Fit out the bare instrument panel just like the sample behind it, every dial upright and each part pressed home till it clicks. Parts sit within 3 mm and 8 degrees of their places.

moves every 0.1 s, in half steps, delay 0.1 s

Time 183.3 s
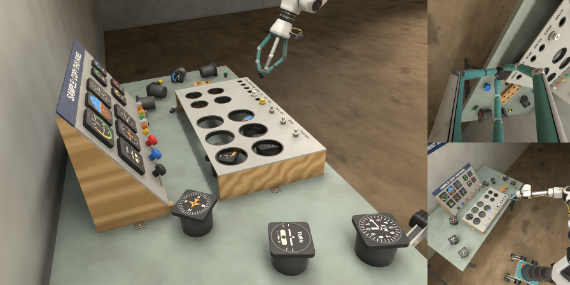C532 R543616571459590488413457474021t500489695i519507698m481507698e655512603

R529440442i466486486
R510472426
R493492419
R465510416
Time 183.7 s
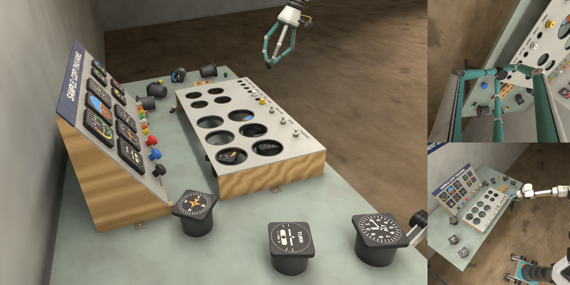C532 R546610561459591488413458474021t500489695i519507698m481507698e655510604

R436524419t500514495i466486485m535487485
R421540429
R425550445e434572432
R451550467e456554448
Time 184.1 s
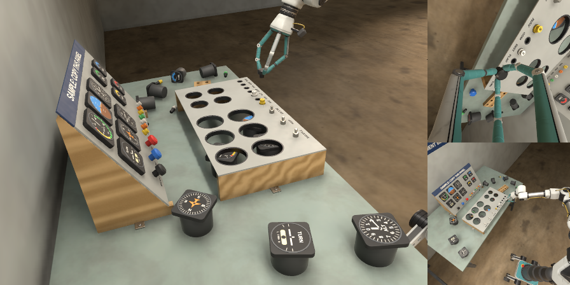C532 R535615549460591488413458474021t500489695i519507698m481507698e646523595

R477542484t500510496i473490490m527490490
R496526495t500504499i491497498m509497498
Rt500499500i501500500m499500500
R504502499t500499500i501500500m499501500
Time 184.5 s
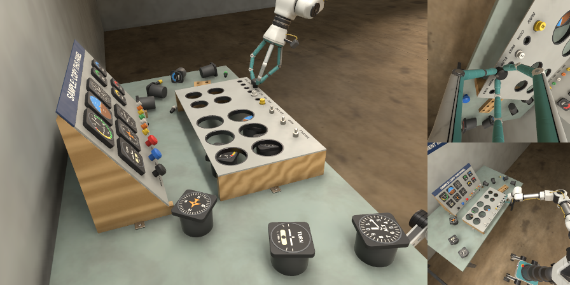C532 R532621547460591488413458474024t500488696i520508699m480508699e643527591

Rt500498500i501501500m499501500
Rt500498500i501501500m499501500
Rt500492501i504503500m496503500
Rt500489502i505505500m495505500
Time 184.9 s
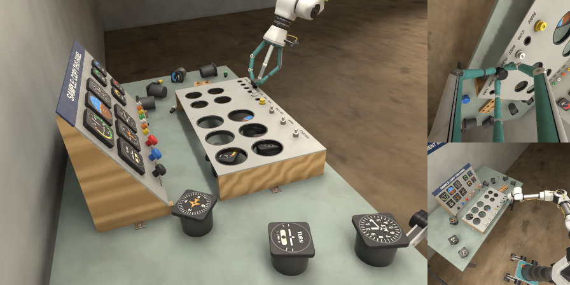C532 R532621547459591488413458474031t500484696i523509699m477510699e643527591

Rt500489502i503505500m497504500
Rt500493502m499503500
Rt500496502
Rt500498501
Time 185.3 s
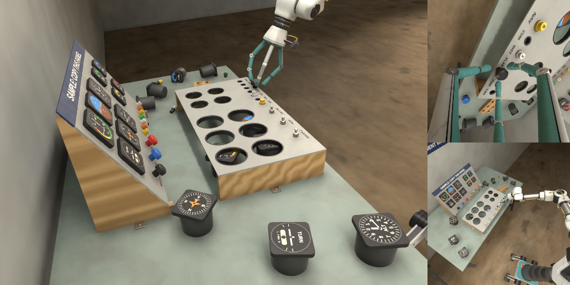C532 R532621547460591488413458474046t500471699i526514699m474514699e643527591

R504494499
Rt500499500
R507488502
R523466506
R539442513
R554430522
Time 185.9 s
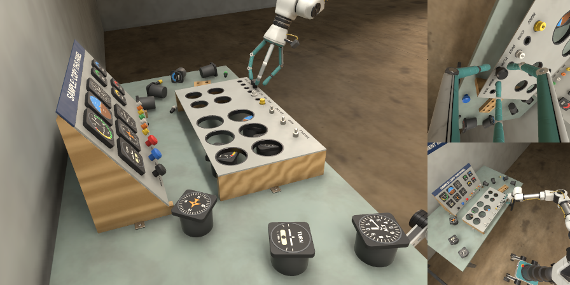C532 R533619548459591488413458474046t500470699i526514699m474514699e645524594

R564428527
R575424534
R587416541
R599408546
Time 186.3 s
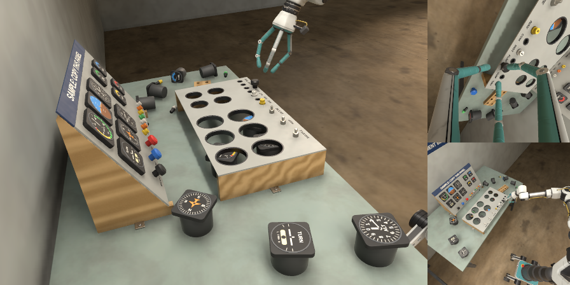C532 R543607553459590488413457474046t500470699i526514699m474514699e654512602

R603408547
R592416542
R580428537
R578430538
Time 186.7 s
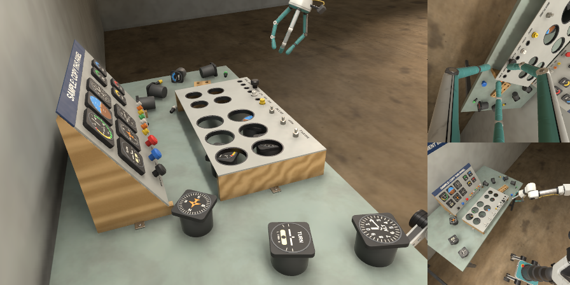C532 R558593560459590488414457474046t500470699i526514699m474514699e667495610

R585424540e585422521
R592418542
R592418542
R584426538
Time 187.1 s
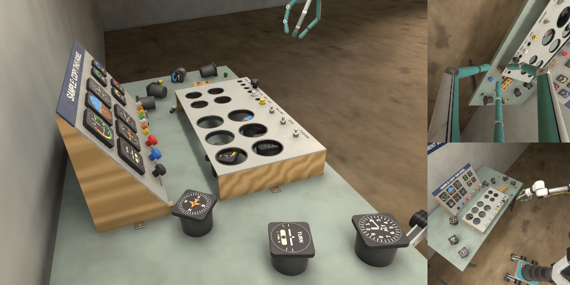C532 R571581567459590488414457474046t500470699i526514699m474514699e682482613

R577432536
R580426539
R592416544
R604404549
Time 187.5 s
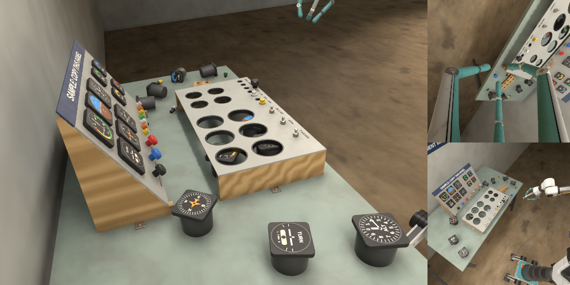C532 R584570574459590488413457474046t500470699i526514699m474514699e699471612

R608402549t500496500i503502500m497502500e639458482
R601410545t500491500i508505500m492505500
R584424538t500486500i512508500m488507500
R555450525t500484500i514509500m486508500
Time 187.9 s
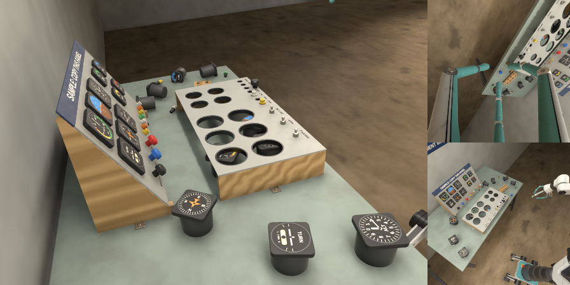C532 R601555582459590488414457474060t500463699i531518699m468518699e720464609

Rt500484500i515509500m486509500
Rt500484500i515508500m486509500
Rt500484500i515508500m485509500
R499498498t500484500i514508500m485508500
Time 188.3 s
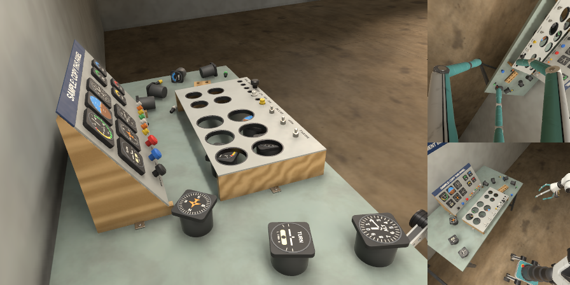C532 R606550585459590488413457474104t500441699i551529699m450529699e725464608

Rt500484500i514509500m485508500
Rt500484500i514509500m486508500
Rt500484500i514508500m486508500
R498498494t500484500i514508500m486508500
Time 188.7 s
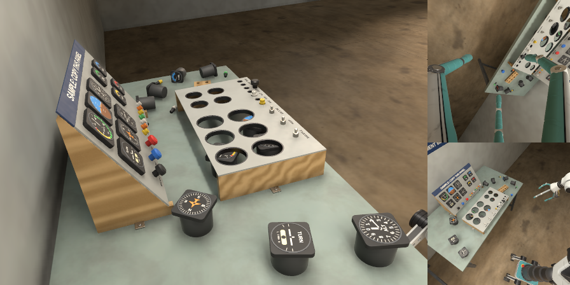C532 R606550585459591488413458474150t500418700i570541700m430540700e725464608

Rt500488500i511506500m489506500
Rt500494500
R499498496
hold
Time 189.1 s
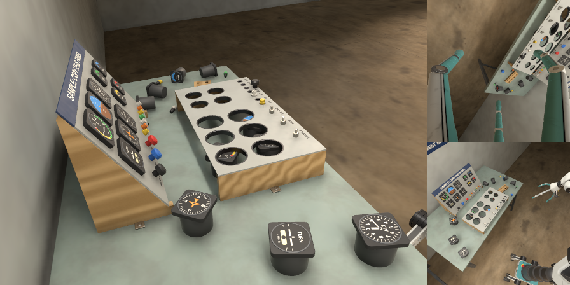C532 R606550585459591488413458474175t500403700i584548699m416548699e724464608

hold
B500500501
B500497503
B499492506
B499486509
B498481513
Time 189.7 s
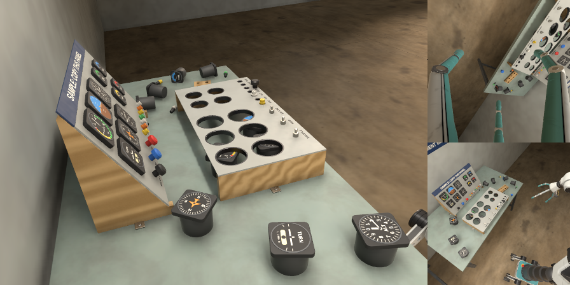C532 R604550584459591488414458473175t500403700i584548699m416548699e721464611

B498477516
R497502503 B498473519
B498470522
B497466525
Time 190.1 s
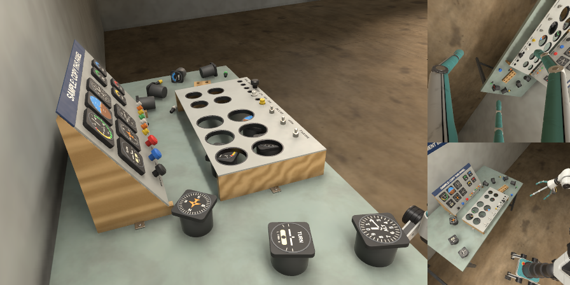C532 R594551588460591485415458469175t500403700i584548699m416548699e709464620

B497462528
B497458531
B497455533
B497451535
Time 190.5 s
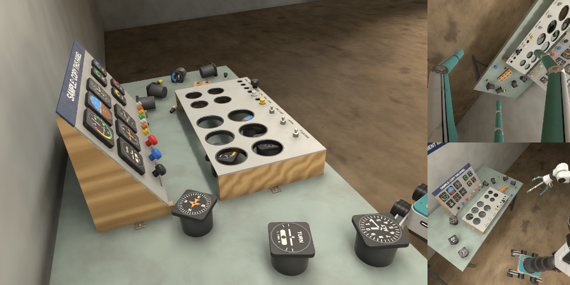C532 R579550590462591482418458461175t500403700i584548699m416548699e689464633

B497448538
B497445540
B497443541
B497440543
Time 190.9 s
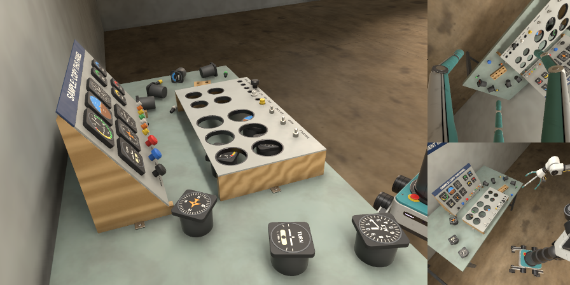C532 R558551593464591478423458452175t500403700i584548699m416548699e662464648

B496439544
B496437546
B497436547
B497435547
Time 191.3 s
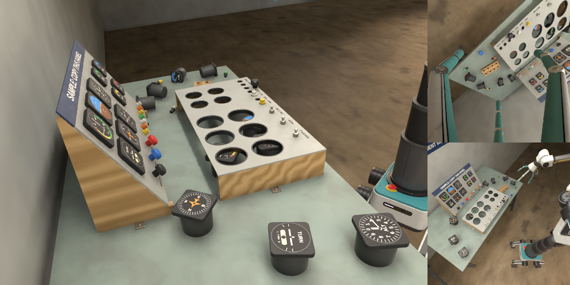C532 R533551592467591473430458442175t500403700i584548699m416548699e628464661

B497434548
B496433548
B496433548
B497434548
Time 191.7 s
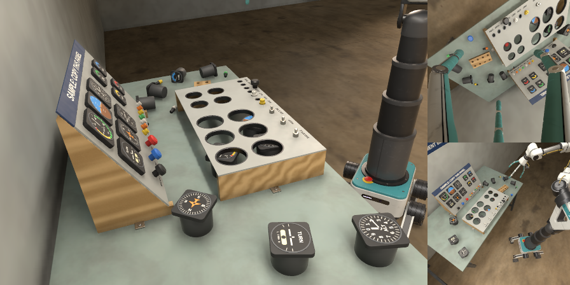C532 R507551587471591469439458433175t500403700i584548699m416548699e591464669

B497434548
B497435547
B496437546
B497438545
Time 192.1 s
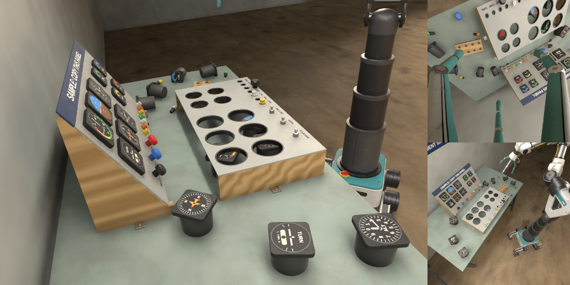C532 R481551579476591465449458425175t500403700i584548699m416548699e554464672

B497440544
B497442542
B496444541
B497446539
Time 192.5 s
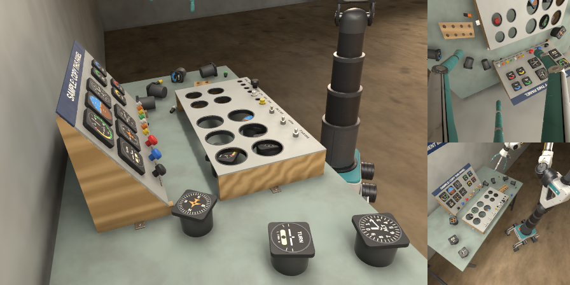C532 R460551569481591462459458419175t500403700i584548699m416548699e521464671

B497449537
B497453534
B497456532
B497460529
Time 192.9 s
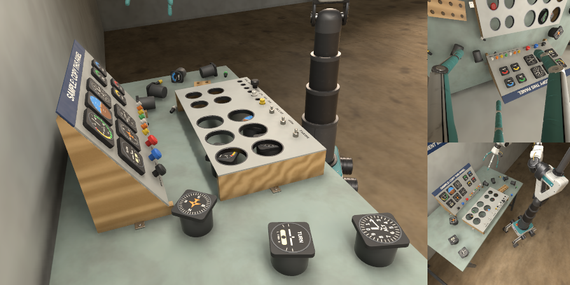C532 R443551558485591461468458415175t500403700i584548699m416548699e493464666

B497464527
B498468524
B498471521
B498475518
